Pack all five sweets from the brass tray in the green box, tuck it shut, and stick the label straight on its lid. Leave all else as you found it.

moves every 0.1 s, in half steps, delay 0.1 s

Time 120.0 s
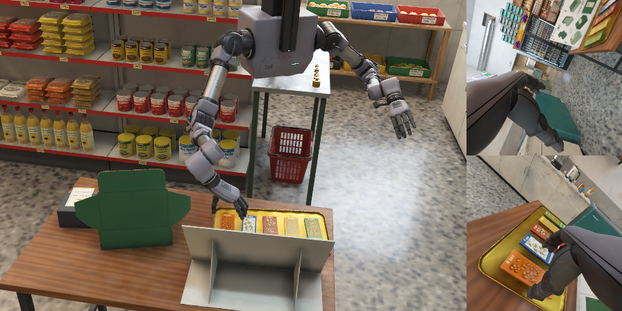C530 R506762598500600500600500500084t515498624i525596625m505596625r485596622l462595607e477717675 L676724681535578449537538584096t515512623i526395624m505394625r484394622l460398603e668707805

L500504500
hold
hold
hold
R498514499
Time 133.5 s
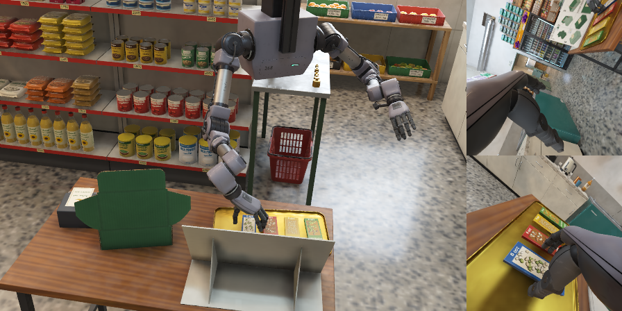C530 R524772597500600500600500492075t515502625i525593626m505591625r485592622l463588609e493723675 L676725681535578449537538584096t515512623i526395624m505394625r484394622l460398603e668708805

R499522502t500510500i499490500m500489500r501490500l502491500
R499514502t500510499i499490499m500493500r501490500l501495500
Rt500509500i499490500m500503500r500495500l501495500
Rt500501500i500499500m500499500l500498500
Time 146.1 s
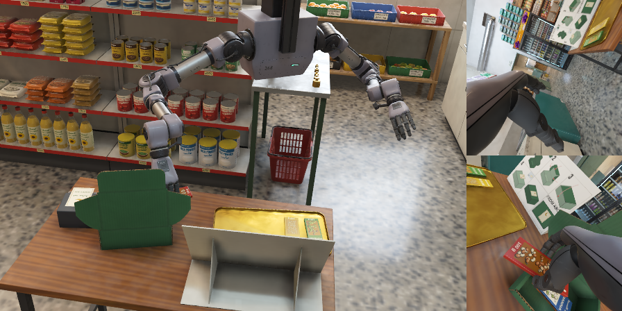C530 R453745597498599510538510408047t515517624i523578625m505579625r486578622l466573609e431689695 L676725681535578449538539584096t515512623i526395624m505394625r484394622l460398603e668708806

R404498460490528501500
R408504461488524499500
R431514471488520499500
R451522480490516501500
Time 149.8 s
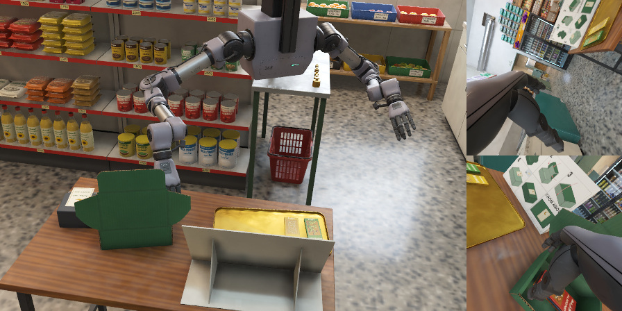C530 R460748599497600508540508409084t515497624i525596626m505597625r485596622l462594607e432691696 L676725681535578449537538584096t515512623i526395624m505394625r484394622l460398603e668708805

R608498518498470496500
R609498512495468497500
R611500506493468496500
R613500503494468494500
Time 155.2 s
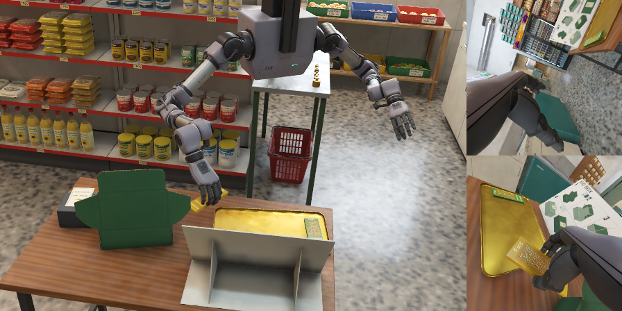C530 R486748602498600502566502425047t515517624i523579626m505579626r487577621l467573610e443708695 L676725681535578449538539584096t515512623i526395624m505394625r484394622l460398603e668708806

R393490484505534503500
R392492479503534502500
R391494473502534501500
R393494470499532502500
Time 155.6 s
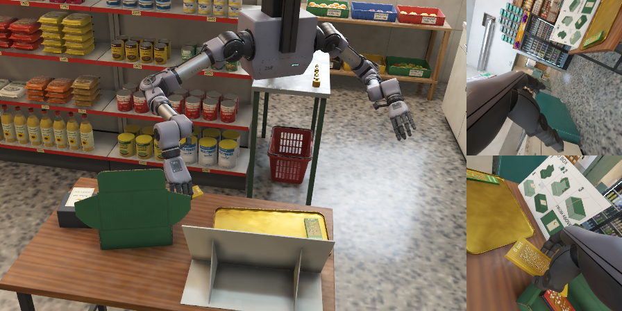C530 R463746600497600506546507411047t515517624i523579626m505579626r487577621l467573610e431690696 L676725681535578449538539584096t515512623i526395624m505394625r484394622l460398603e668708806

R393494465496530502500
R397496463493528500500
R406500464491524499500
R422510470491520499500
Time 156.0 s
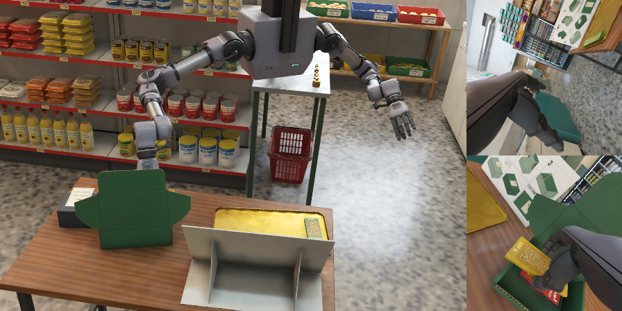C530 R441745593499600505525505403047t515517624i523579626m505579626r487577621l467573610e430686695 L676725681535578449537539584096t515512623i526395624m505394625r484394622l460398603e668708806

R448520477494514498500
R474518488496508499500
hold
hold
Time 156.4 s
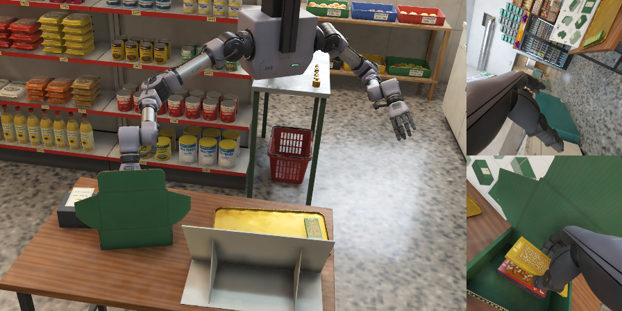C530 R429748588501600500514500401047t515517624i523579626m505579626r487577621l467573610e434691692 L676725681535578449537538584096t515512623i526395624m505394625r484394622l460398603e668708806

hold
R503520499
R503542499
R503562499
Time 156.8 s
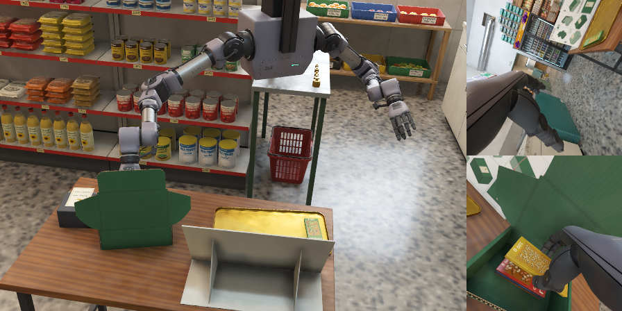C530 R429749588500600500514500401047t515517624i523579626m505579626r487577621l467573610e434692692 L676725680535578449537538584096t515512623i526395624m505394625r484394622l460398603e668708805

R501570498
R501564498
R500550500
R500532500r500500501
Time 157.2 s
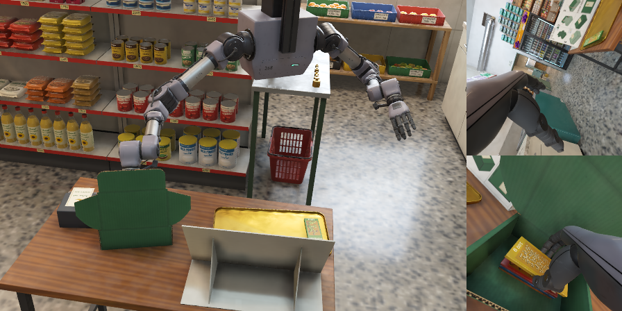C530 R429763588501600500514500401047t515517624i523579626m505579626r487577621l467573610e441702690 L676725681535578449537538584096t515512623i526395624m505394625r484394622l460398603e668708805

R500520500
R500510500
hold
hold
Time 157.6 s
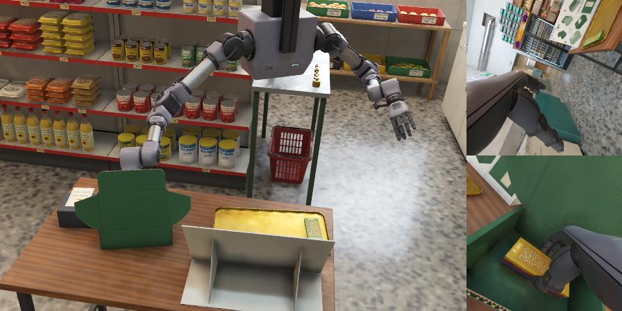C530 R429768587500600500514500401047t515517624i523578626m505579626r486578622l467573610e444705689 L676725680535578449537538584096t515512623i526395624m505394625r484394622l460398603e668708805

hold
R498498499t501509499i500496500m500496499
Rt501500500i500500501m500499500r500499500
Rt500499500i500501500m500501500r500501500l500501500
R499492502
R499472502t499500500i500501499m500501500r500502500l500502500
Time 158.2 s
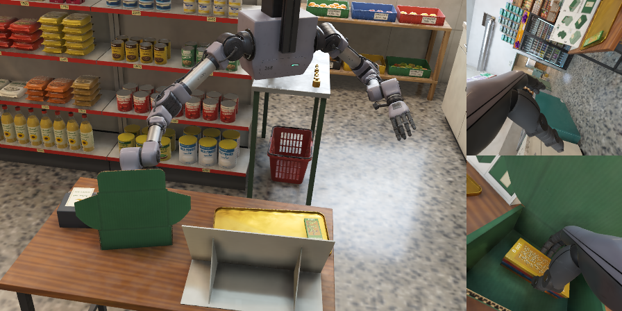C530 R429768587500600500514500401050t515514625i523580626m505579626r486578622l467573610e444705689 L676725681535578449537538584096t515512623i526395624m505394625r484394622l460398603e668708805

R500450500t500499500i500501500m500502500r500502500l500502500
R506424502t500495500i500505500m500505500r500505500l498508500
R519412508502498501500t500492500i501507500m500507500r499508500l497513500
R552430520506490502500t500490500i501509500m500509500r499509500l497512499
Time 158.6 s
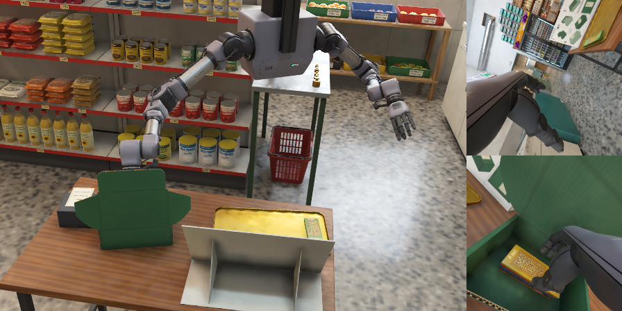C530 R430758588500600500514500401054t515513625i524582626m505582626r486581622l466577610e438699691 L676725681535578449538538584096t515512623i526395624m505394625r484394622l460398603e668708805

R583460531511480502500t500490500i501510500m500510500r499510500l498509498
R603486537511474502500t500490500i501509500m500509500r499509500l498508497
R607500537507472500500
R608506533506472499500
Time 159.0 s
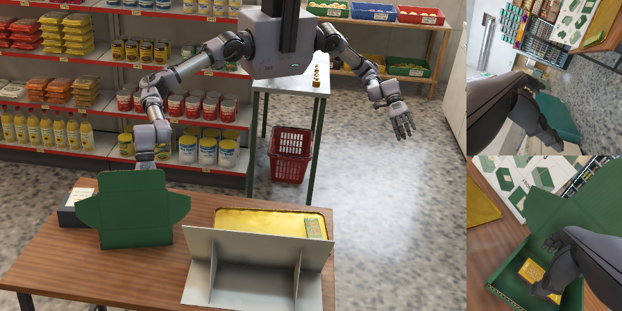C530 R444748593497600505526505403079t515500625i525594626m505594626r485594622l463592608e431689695 L676725681535578449537538584096t515512623i526395624m505394625r484394622l460398603e668708806

R610508530504472498500
R612510523499472497500
R611510521498470496500
R610510515496470495500
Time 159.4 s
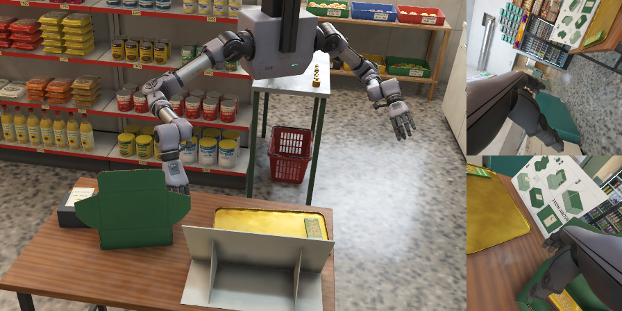C530 R467749600496600506544507411085t514497625i525596626m505596626r485596622l462595606e435698697 L676725681535578449537538584096t515512623i526395624m505394625r484394622l460398603e668708805

R613508510495470497500
R612510505495472497500
R613510500496472495500
R612510497496470495500
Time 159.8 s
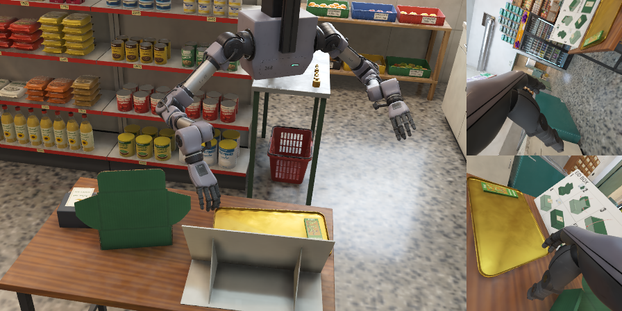C530 R490751602498600502562503422085t515497625i525596626m505596626r485596622l462595606e449715695 L676725681535578449537538584096t515512623i526395624m505394625r484394622l460398603e668708805

R610510493498470496500
R609510491499472497500
R611510492499472497500
R611510492498472499500
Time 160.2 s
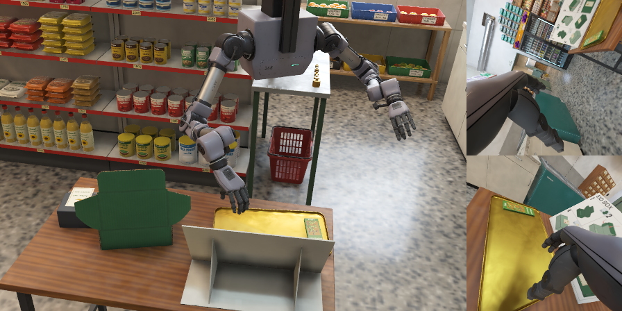C530 R514753601501600500578499437085t515497625i525596626m505596626r485596622l462595606e473727689 L676725681535578449537538584096t515512623i526395624m505394625r484394622l460398603e668708805

R612510490500470500500
R613508488500470500500
R611508487500468500500
R610510489502470501500
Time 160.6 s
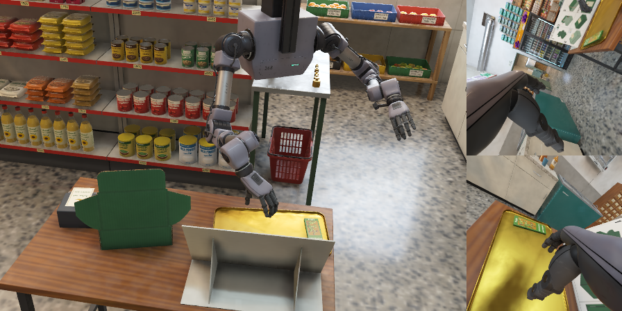C530 R537755599501600500589499455085t515497625i525596626m505596626r485596622l462595606e498730683 L676725681536578449537538584096t515512623i526395624m505394625r484394622l460398603e668708805

R611512487502468501500
R611512487500470500500
R609514488499470502500
R608522490497470501500
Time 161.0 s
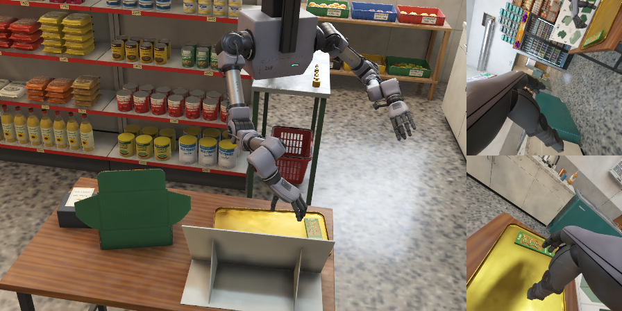C530 R560758596501600501597500476085t515497625i525596626m505596626r485596622l462595606e519723676 L676725681536578449537538584096t515512623i526395624m505394625r484394622l460398603e668708805

R599530491497472501500
R571540494497482501500
R540546498498492499500
R512534501498498499500
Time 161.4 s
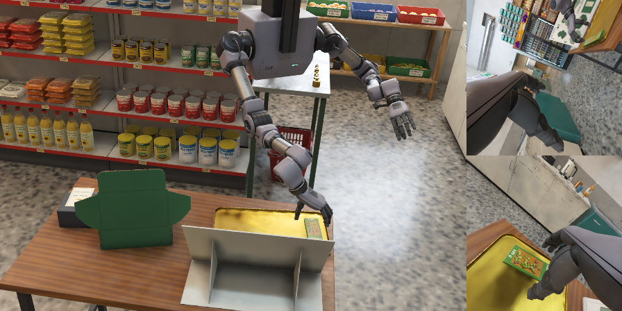C530 R580764594500600501600500495085t515497625i525596626m505596626r485596622l462595606e534711669 L677725680536578449537538584096t515512623i526395624m505394625r484394622l460398603e668708805

hold
hold
R498500499500500500500
hold
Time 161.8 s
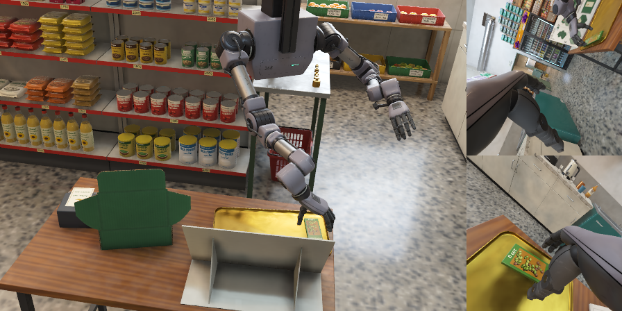C530 R582768594500600500600500496085t515497625i525596626m505596626r485596622l462595606e535709668 L676725681535578449537538584096t515512623i526395624m505394625r484394622l460398603e668708805

hold
R496512499500498500500t500501500i500499500l502490503
R492526502500494500500t500504500i500496500m500496500r500496499l503487503
R492528502t500507500i499493500m500493500r501493499l503486502
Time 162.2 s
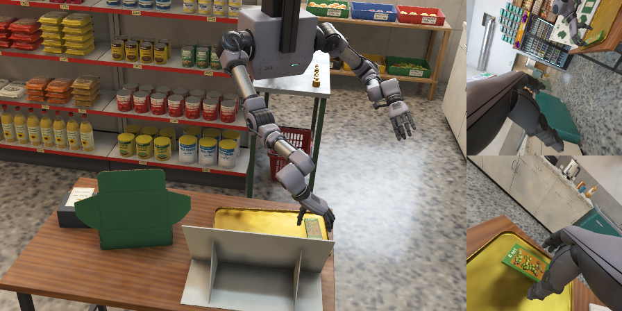C530 R581769594500600500600500497084t515497625i525596626m505596626r485596622l462592607e535709668 L676725681535578449537538584096t515512623i526395624m505394625r484394622l460398603e668708805

R494526501t500510500i499491500m500490500r501491500l502489500
R500524500t500510500i499490500m500489500r501490500l501495500
R503520499t500510500i499490500m500489500r501489500l501496500
R503514499t500510500i500503500m500501500r501489500l501497500
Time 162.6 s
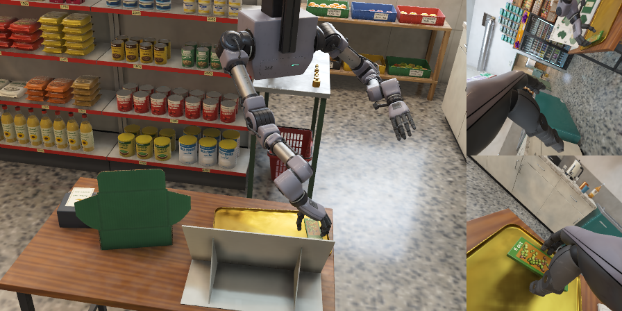C530 R580775595500600500600500499063t515508625i524586626m505586626r486586622l466576609e534707666 L676725681535578449537538584096t515512623i526395624m505394625r484394622l460398603e668708805

R503506499t500510500r501494500
R504504501t501500500i500497500m500498500r500496500l500501500
Rt500506499i499489499m500493499r500499500
R505504503t501513498i499486499m500492499r500498500
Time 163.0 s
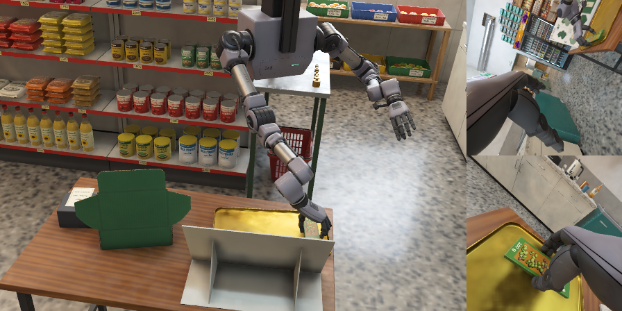C530 R581776594500600500600500499056t515514625i524586626m505584626r486578622l466574609e535705665 L676725680535578449537539584096t515512623i526395624m505394625r484394622l460398603e668708805

R502500504t501516498i499491499m500494499r500498500
R501486503t501517497i499490499m500493499l500499500
R502466501t501517497r500497499l501496500
R501452498500498500500
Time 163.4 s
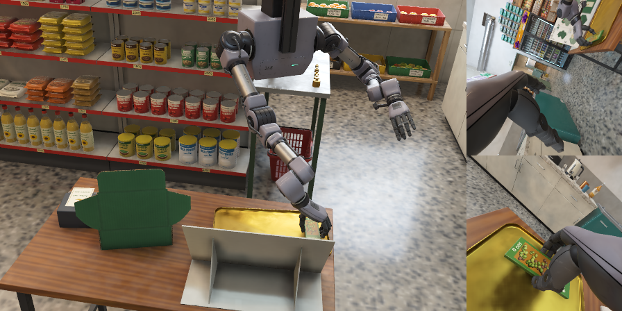C530 R581775595500600500600500499047t515516624i523578625m505578625r487577622l466575609e535706665 L676725681535578449537538584096t515512623i526395624m505394625r484394622l460398603e668708805

R501444498
R501432496
R501418496
R502410497503500499500
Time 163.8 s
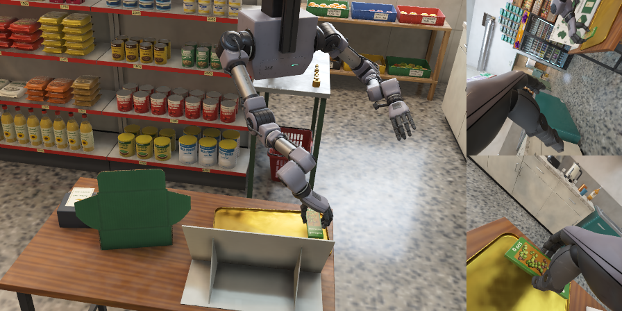C530 R582764594500600500600500500047t515515624i523578625m505577625r487576621l467571609e535708667 L676725681535578449537538584096t515512623i526395624m505394625r484394622l460398603e668708805

R501404498
R500406500500500500500
R499410502
R501422503
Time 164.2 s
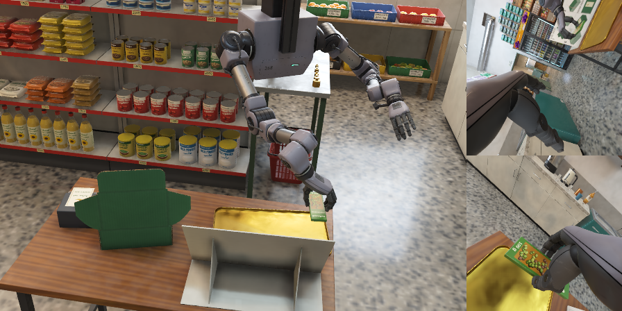C530 R582744594500600500600500500047t515515624i523578625m505577625r487576621l467571609e535707667 L676725680535578449538538584096t515512623i526395624m505394625r484394622l460398603e668708805

R499444502
R499468502
R499488502
hold
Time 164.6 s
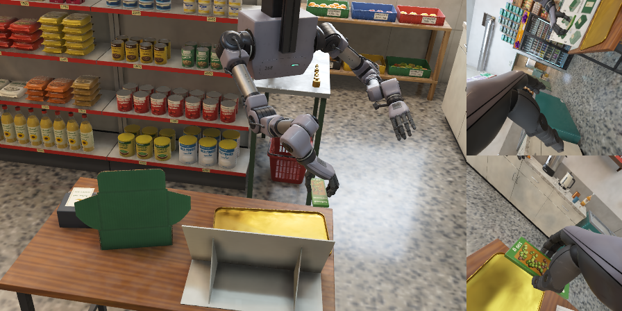C530 R582732594500600500600500500047t515516624i523578625m505577625r487576621l467571609e536705665 L676725680535578449537538584096t515512623i526395624m505394625r484394622l460398603e668708805

hold
B501500499
B504499492
B512496478
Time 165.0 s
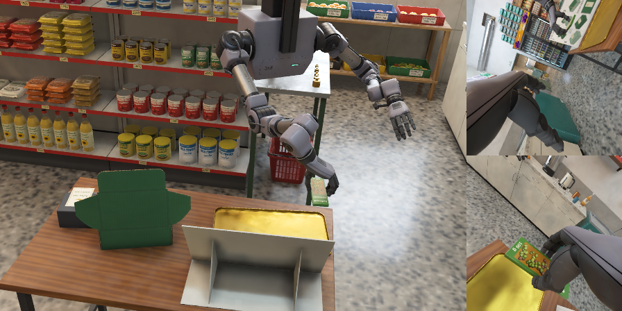C530 R581732594500600500600500500047t515516624i523578625m505577625r487576621l467571609e536705665 L676725680535578449538538584096t515512623i526395624m505394625r484394622l460398603e668708805

B520493461
B528491446
B534489436
B538487429
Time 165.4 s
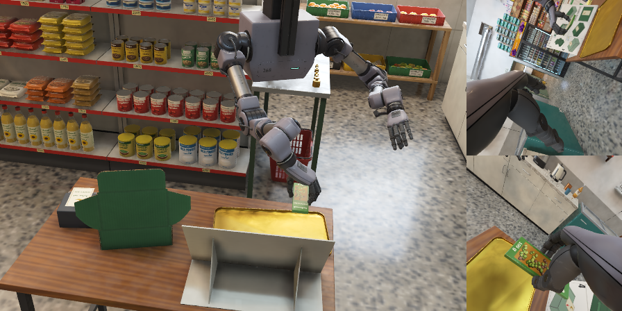C530 R562732583500600500599500488047t515516624i523578625m505577625r487576621l467571609e527705660 L666725656529578445548538579096t515512623i526395624m505394625r484394622l460398603e673708786

B539486426
B536487429
B533488436
B528491446
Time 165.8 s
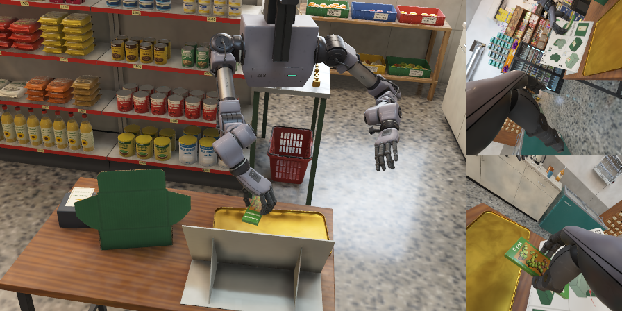C530 R524732567500600500594500467047t515516624i523578625m505577625r487576621l467571609e507705650 L642725618517578440563538568096t515512623i526395624m505394625r484394622l460398603e675708744

B522493459
B513496475
B505498490
hold
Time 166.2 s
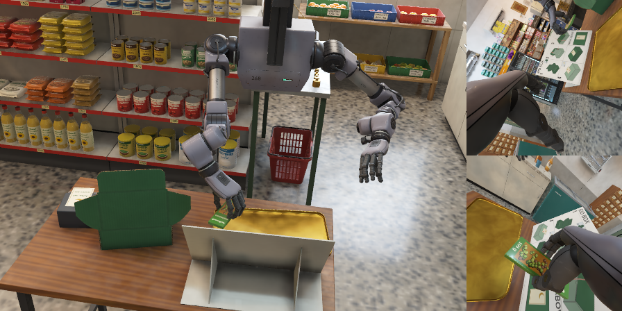C530 R505732563500600500591500458047t515516624i523578625m505577625r487576621l467571609e494705646 L627725600510578439570538561096t515512623i526395624m505394625r484394622l460398603e673708718

hold
hold
hold
hold
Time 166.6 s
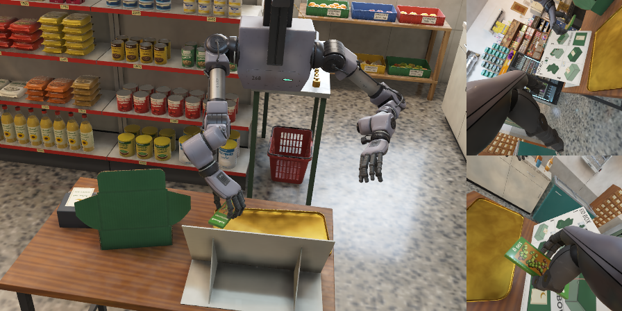C530 R505732563500600500591500458047t515516624i523578625m505577625r487576621l467571609e494705647 L627725601510578439570538561096t515512623i526395624m505394625r484394622l460398603e673708718

R500500500
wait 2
R486480500500506500500
R468460501500512500500
R450436500498516499500
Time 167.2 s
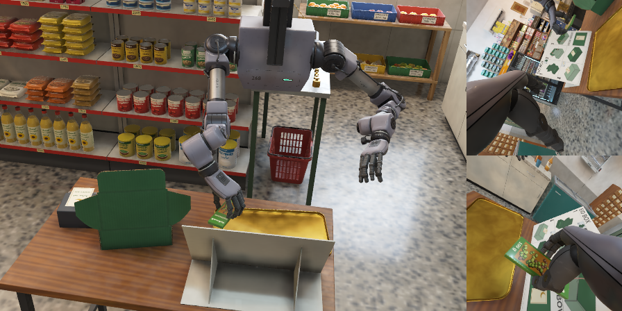C530 R504731563500600500590500456047t515516624i523578625m505577625r487576621l467571609e493705646 L627725601510578439570538561096t515512623i526395624m505394625r484394622l460398603e673708718

R440424501498520499500
R433418504497524498500
R428416508495528497500
R424416510495528497500
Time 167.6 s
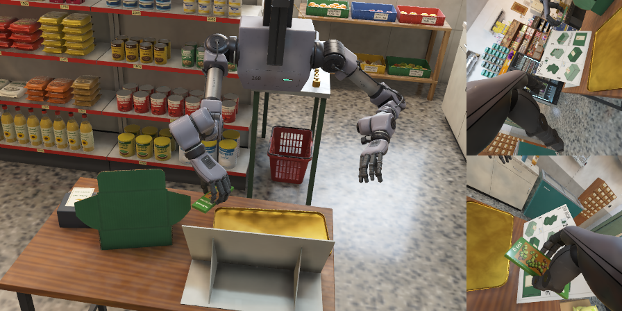C530 R493716564501600499583498444047t515516624i523578625m505577625r487576621l467571609e486703646 L627725601510578439570539561096t515512623i526395624m505394625r484394622l460398603e673708718

R424422514493528496500
R420428519493528496500
R416436526493528496500
R413442534495528497500
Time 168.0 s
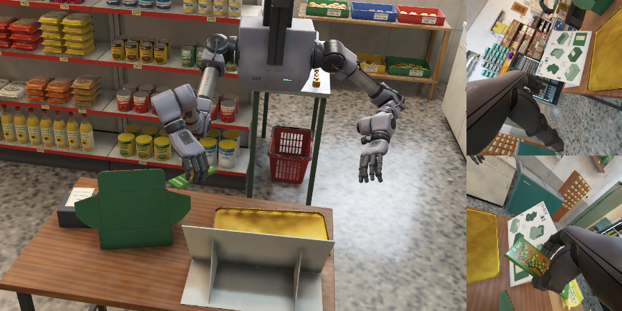C530 R476700566503600493569493428047t515516624i523578625m505577625r487576621l467571609e474701647 L627725601510578439570539561096t515512623i526395624m505394625r484394622l460398603e673708718

R409450540497530498500
R408462549500530500500
R409476555502530501500
R411496559505530503500
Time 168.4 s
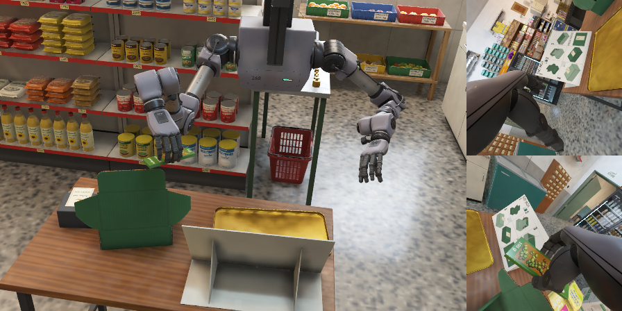C530 R458689574503599490553490416047t515516624i523578625m505577625r487576621l467571609e458701652 L627725601510578439570539560096t515512623i526395624m505394625r484394622l460398603e673708718

R416514562509530504500
R425540559512526503500
R434562552515526503500
R450584539515522503500t500517497m500493498r500499501
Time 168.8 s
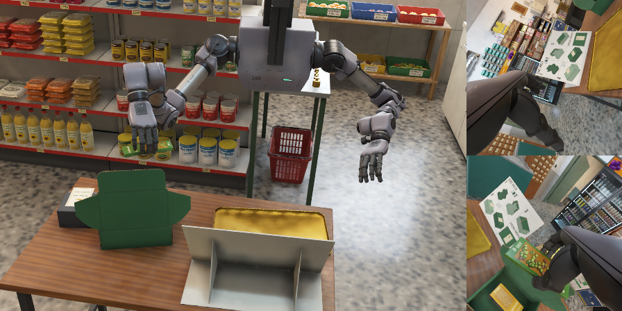C530 R440692587499600495534496406047t515516624i523578625m505577625r487576621l467571609e441703666 L627725601510578439570539560096t515512623i526395624m505394625r484394622l460398603e673708718

R463598523512518501500
R476604508507512497500
R481610500504510498500r500497500
R487608491501508498500
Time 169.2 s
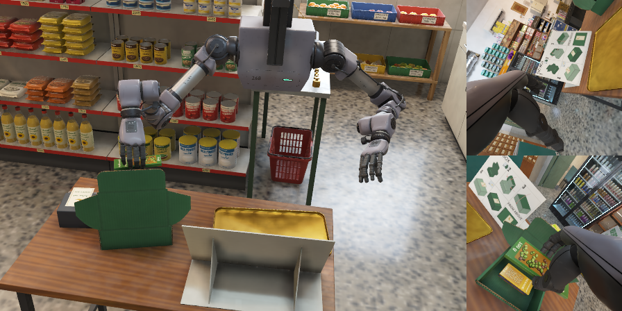C530 R432711593499600504521504402047t514516624i523578625m505577625r487577622l467571609e436710679 L627725601510578439570538561096t515512623i526395624m505394625r484394622l460398603e673708718

R491608485497506498500
R494606479496506499500
R495602478494506501500
R498586482494504501500
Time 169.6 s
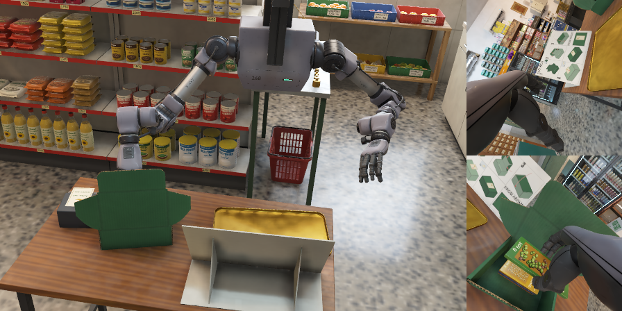C530 R430734590500600503516503401047t514515624i523577625m505577625r487576622l467571609e440718684 L627725601510578439570538561096t515512623i526395624m505394625r484394622l460398603e673708718

R498562489494502501500
R497536493
hold
Rt502517497r500497499
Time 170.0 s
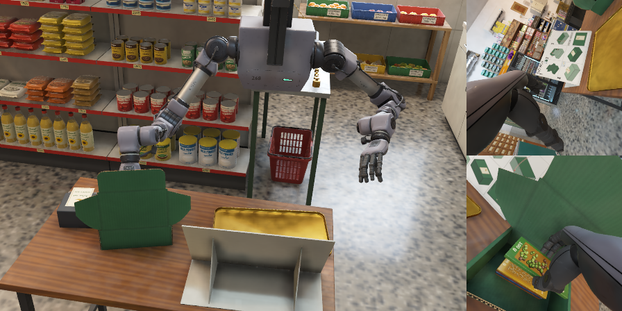C530 R429748588500600500514500401047t514515624i523577625m505577625r487576622l467571609e445722686 L627725601510578439570538561096t515512623i526395624m505394625r484394622l460398603e673708718

hold
hold
hold
R502516501
